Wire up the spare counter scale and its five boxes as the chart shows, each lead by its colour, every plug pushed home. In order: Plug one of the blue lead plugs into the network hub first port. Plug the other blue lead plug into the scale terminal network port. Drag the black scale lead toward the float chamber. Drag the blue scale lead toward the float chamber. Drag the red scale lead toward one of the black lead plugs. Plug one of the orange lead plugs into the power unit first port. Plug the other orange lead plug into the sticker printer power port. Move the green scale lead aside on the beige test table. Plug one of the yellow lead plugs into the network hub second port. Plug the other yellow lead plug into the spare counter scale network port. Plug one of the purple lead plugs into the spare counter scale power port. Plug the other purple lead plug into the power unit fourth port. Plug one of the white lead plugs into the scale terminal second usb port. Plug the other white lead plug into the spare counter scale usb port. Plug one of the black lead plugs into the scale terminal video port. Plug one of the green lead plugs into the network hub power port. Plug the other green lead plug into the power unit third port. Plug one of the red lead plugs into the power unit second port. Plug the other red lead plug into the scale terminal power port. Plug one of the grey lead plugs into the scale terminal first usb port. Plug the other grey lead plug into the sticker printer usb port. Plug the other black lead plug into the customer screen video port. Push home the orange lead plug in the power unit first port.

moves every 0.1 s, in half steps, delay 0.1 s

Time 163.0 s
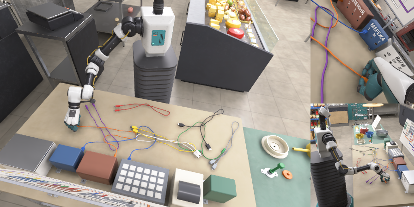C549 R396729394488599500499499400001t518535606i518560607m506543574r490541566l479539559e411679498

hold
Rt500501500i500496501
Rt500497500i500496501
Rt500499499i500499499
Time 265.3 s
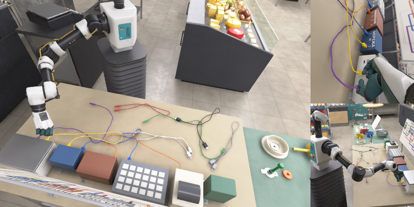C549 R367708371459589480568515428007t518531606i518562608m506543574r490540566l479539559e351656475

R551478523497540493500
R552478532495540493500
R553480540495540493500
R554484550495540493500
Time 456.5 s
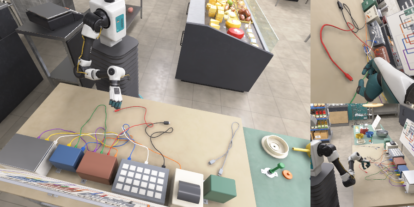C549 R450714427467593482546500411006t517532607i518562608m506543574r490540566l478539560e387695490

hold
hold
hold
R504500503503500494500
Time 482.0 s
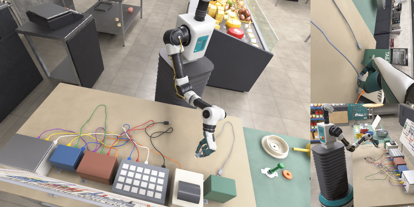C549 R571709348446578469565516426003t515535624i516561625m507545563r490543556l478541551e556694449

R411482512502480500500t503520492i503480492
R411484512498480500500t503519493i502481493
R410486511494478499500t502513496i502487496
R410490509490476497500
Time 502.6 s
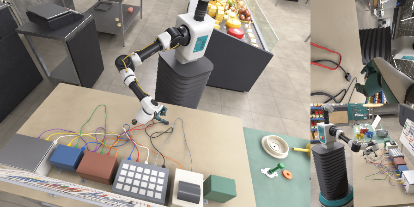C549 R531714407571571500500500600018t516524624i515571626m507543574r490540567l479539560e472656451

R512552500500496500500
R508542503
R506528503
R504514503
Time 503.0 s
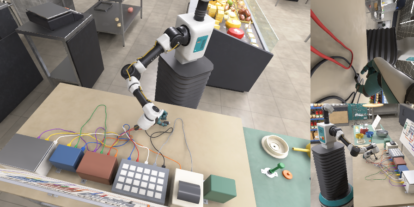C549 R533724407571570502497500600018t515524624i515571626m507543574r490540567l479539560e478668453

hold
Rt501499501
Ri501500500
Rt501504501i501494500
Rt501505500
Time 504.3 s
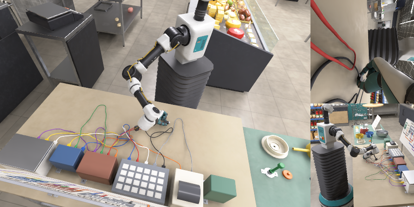C549 R533725407571570502497500600007t514532625i515565626m507544574r490540566l479539560e479668453

Rt502518494i503480493
R500492500m500500497r500500497l501500497
R500480500m500500497r500500497l501501498
R502464500t502513496i503484495m500500497r500500497l501501498
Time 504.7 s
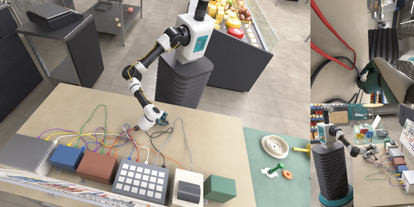C549 R533724407571570502497500600005t515533624i515563626m507544571r490540563l479539556e478667453

R502454500t501508497i502490497m500500497r500500497l500500498
R502452502t501507498i502491498m500500497r500500497l500500498
R502458502i501492498m500500497l500500498
R502474502m500500497r500501498l500501498
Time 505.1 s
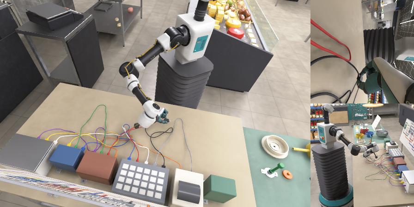C549 R533716406571571502497501600006t515532624i516563626m507544567r491540559l479540554e473658451

hold
hold
Rm500501499r499501499
R504496501500502500500t501510497i501490497
R512494498500508500500t502513496i502487496r499501499
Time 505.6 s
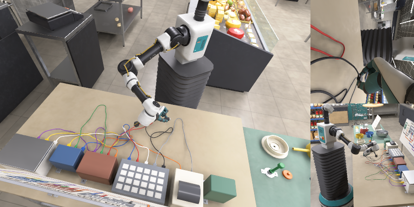C549 R533714407571570502497500600006t515532624i516563626m507544564r490541557l479541552e473657451

R525490493500516500500t502514496i502486496m500500499r500501499l500501499
R538488487500524500500
R547486480500528500500r500501499
R552486475500532500500
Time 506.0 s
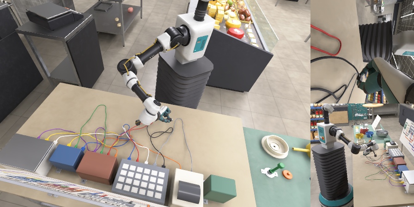C549 R539713404570571493510500599006t515533624i516563626m507545563r490542557l478542551e472656451

R557486470500534500500t501513496i502486495r500501499
R557488466500534500500t501516495i502483494
R558488462500534500500t502519493i503480492
R558490458498534500500t502522492i504478492
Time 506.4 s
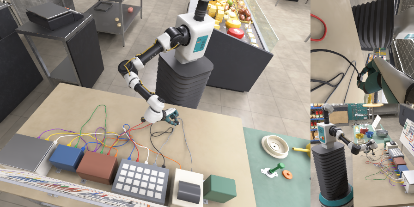C549 R550711396567571477533500594006t515533624i515562626m507545563r490543556l478542551e475660451

R559492456498534500500t503525490i505475490
R559492454498534500500t503528488i505473488
R557492452500534500500t503529487i505472487
R558494448500534500500
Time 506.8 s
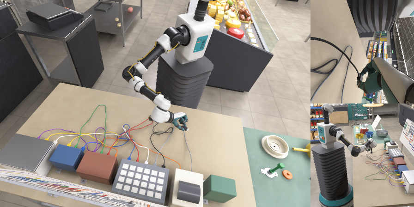C549 R560710387560571463552500585005t515533624i515562626m507545563r490543556l478542551e480669451

R556494445498534500500i505471487
R554496445498534500500
R555496443498534500500t506527489
R553498441500534500500
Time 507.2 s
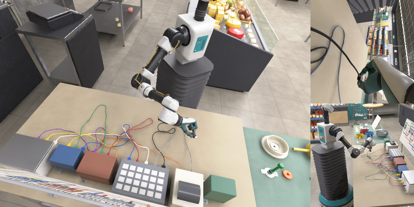C549 R572709374548571448573500568005t514534624i515562626m507545563r490543556l478542551e499684449

R549500440500534500500
R547500440498536502500t504528487
R543500439498536502500
R541502437498534502500
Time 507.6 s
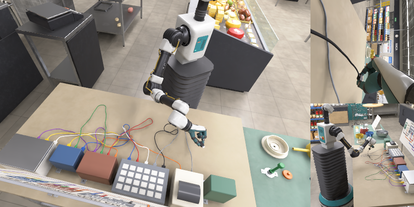C549 R581709362536571440586499551005t516533624i515562626m507545563r490543556l478542551e513690447

R537504439500534500500
R535504438500534500500
R531504440498534502500
R527506441498534502500
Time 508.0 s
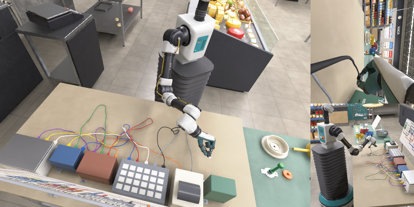C549 R588711348521571433596499529005t516534624i515562626m507545563r490543556l478542551e531692444

R523508441498536502500
R517508440498536502500t502528488
R512508443500534502500
R507510449500532502500
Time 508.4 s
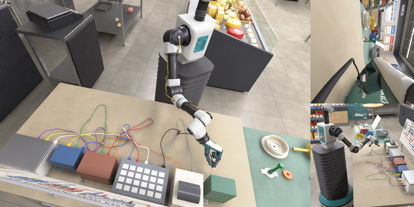C549 R592713333501571430600499501005t516534624i515562626m507545563r490543556l478542551e548688439

R503510452498530502500
R499508464498524502500
R497504475498518500500
R497502490
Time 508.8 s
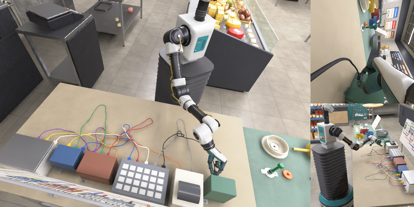C549 R593715324488571431598500482005t515534624i515562626m507545563r490543556l478542551e555684436

R498500498t503525490i505474489
R500496502500500502500t502517495i503482494m500501499
Rt501513497i502486496
Rt501513496
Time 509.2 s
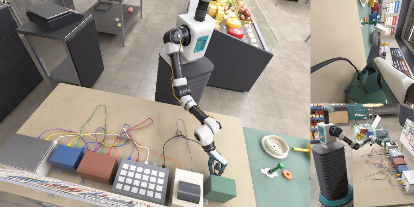C549 R592715323486571431598500480005t515533624i515562626m507545563r490543556l478542551e555684435

hold
Rm500500501
R499496504
hold
R499496504
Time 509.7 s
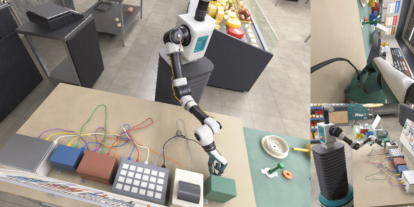C549 R592715323486571431598500480006t515533624i515563626m507545563r490543556l478542551e555684436

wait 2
R501496494
R500494488
R500494486
R499496490
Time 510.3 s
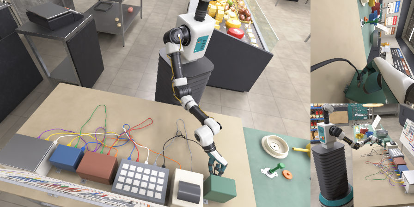C549 R592715321486571431598500480006t515533624i515563626m507545563r490543556l478542551e556682434

R499494492
R497496493
R495496493
R495496493t501516494i503483494
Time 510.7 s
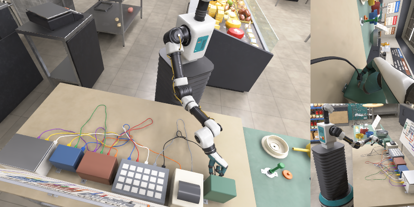C549 R592715319486571431598500480006t515533624i515563626m507545563r490543556l478542551e556680432

Rt501519493i503480493
Rt501522492i504477491
Rt502525490i505475489
Rt502527489i505472488
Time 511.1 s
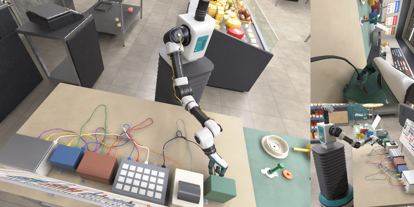C549 R592715319486571431598500480006t516533624i515562626m507545563r490543556l478542551e556680432

R495494495t503533484i507468484
R491496491t503536482i507465482
R488498486i507464481
R486498484t503536482
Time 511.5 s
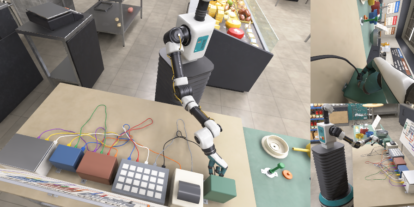C549 R591715318486571431598500480005t516534624i515562625m507546563r490543556l478542551e556679431

R484496482
R483496479
R483496479t503535482i507463480
R486498486
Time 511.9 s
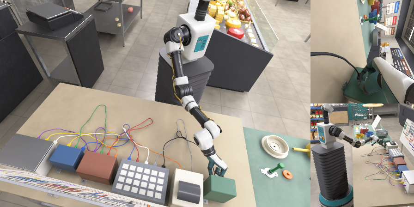C549 R591715317487571431598499481004t516535623i516563626m507546563r490543556l478542551e556678430

hold
hold
R494498499
R498498512
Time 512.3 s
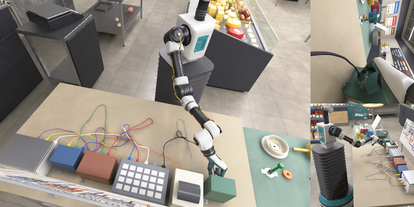C549 R590715317487572431598499481004t517536623i516564626m507546563r490543556l478542551e555678430

R500498512
hold
hold
hold
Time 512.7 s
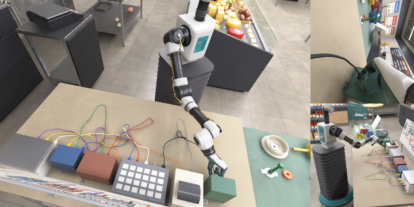C549 R590715317486571431598500480004t515536623i515564626m507546563r490543556l478542551e555680431

hold
hold
R499496504t503520492i504477491
R499494504500500500500t500502500i500498500
R500486514t500498500i500502500
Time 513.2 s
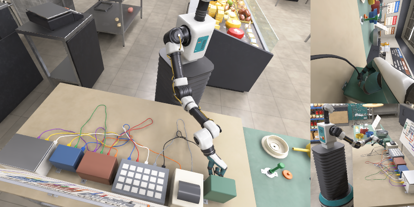C549 R590715317486571431598500480005t515535623i516564626m507546563r490543556l478542551e555679431

R504476527t500496500i499504500
R508458542t500489500i500507499m500499502r500499502l500499501
R511446554t500484501i500513499m500498506r500499504l501498503
R513436564i500509500m499498507l501498506
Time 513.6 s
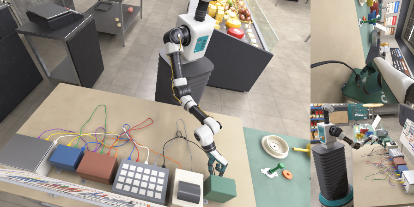C549 R591709323486571431598499480015t515528624i515571626m507545564r490542557l478541552e554685437

R516428571i500504500m499499507r500499506l500499504
R518422575t500497500m500500505r500500504
R516422575m500500504r500500503l500500502
R515422577r500500502
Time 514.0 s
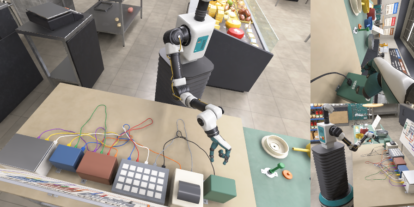C549 R594697336486571430598499480028t515518624i515577626m506543572r490541563l478540556e556689443

R516422575
R514424571r500500502l500500502
R513428566r500499501
R513440554r500499501
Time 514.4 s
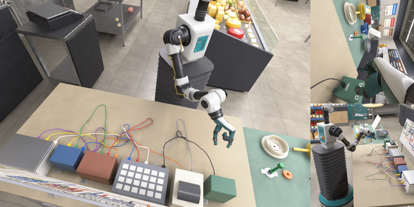C549 R597680352486571430598499480028t515517624i515577626m506543574r490541565l478540559e565691449

R510454542l501499501
R507474523
hold
hold
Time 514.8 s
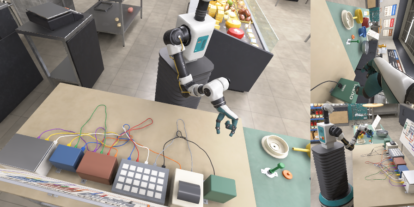C549 R599673359486571431598500480028t515517624i515577626m506543574r490540566l479539560e570689451

R500496502
hold
R501496504t500497501i499504501
Rt500488502i499513501
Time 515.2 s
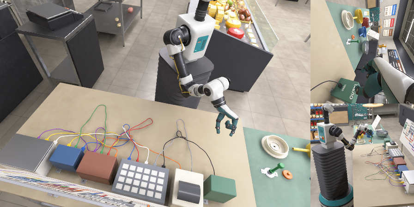C549 R599673359486571431598500480028t515517624i515578626m506543574r490540566l479539560e570689451

Rt500478500i500522499
Rt500476498i500522497
Rt501482497i501515497
Rt500491498
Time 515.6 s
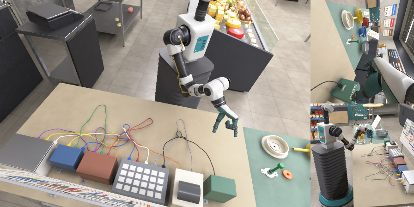C549 R599673359486571431598500480068t515490624i515604624m506543574r490540566l479539560e570689451

Rt500497499
hold
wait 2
B498498500
B493492500
